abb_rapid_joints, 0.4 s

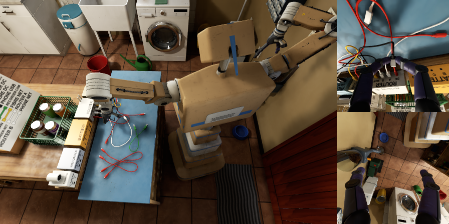R joints 11 131 7 129 -73 42 44, 227 -439 266, 0 0 -100, 0 100 0, 126, tips 0 -74 146, 0 74 147. L joints 10 131 -73 125 -14 -6 67, 140 627 81, 18 24 -95, -85 52 -3, 9, tips 0 13 145, 0 -12 146. Torso joints 567. Base. Camera -453 344 1077, 47 -9 -88, -24 -97 -3
T_ROB_R: MoveAbsJ [10.5,131.3,6.6,129.2,-73.4,42.0,44.3], vmax, fine, tool0;
T_ROB_R: g_MoveTo 126.1;
T_ROB_R: Set_thumb [0.0,-74.4,146.1];
T_ROB_R: Set_index [0.0,73.6,146.7];
T_ROB_L: MoveAbsJ [10.4,131.5,-73.2,125.1,-13.9,-6.2,67.3], vmax, fine, tool0;
T_ROB_L: g_MoveTo 8.6;
T_ROB_L: Set_thumb [0.0,13.1,145.2];
T_ROB_L: Set_index [0.0,-12.0,145.7];
Set_torso [566.8];
Set_base [0.0,0.0,0.0];

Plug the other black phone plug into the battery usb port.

T_ROB_R: MoveAbsJ [10.4,131.2,6.6,129.3,-73.3,41.8,44.5], vmax, fine, tool0;
T_ROB_L: MoveAbsJ [11.0,124.9,-81.0,109.9,-10.7,-0.7,72.3], vmax, fine, tool0;
T_ROB_L: g_MoveTo 0.0;
T_ROB_L: Set_thumb [0.0,-2.4,137.9];
T_ROB_L: Set_index [0.0,11.4,133.8];
